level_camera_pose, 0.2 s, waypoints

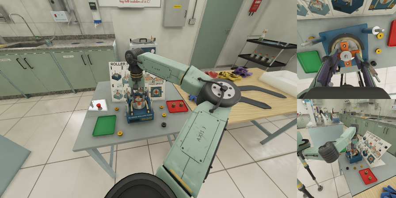R -62 391 473, 0 100 0, 100 0 0, 47. Base. Camera 1311, 0 65 76, 100 0 0
R484598368500600500600500500047 B500500500

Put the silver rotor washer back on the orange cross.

R484596368
